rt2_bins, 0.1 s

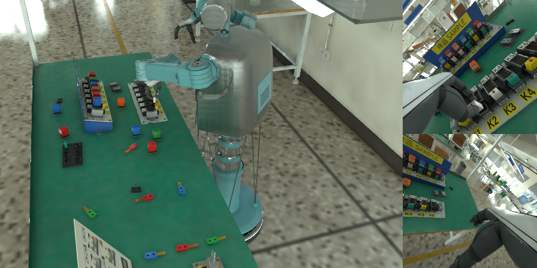R 441 -320 1076, 0 0 -100, 100 0 0, 96, tips 15 -11 123, 21 104 124, 4 105 125. L 455 -1 864, -1 1 -100, -68 -73 0, 8, tips 15 -35 124, 22 -56 125, 5 -58 125. Base. Camera -593 1570 1993, 35 -73 -59, -89 -45 3

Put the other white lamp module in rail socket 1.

0 128 128 128 128 128 128 0 128 128 128 128 128 128 128 128 128 128 128 125 128 128 128 255 128 128 128 128 128 128 128 128 128 128 128 128
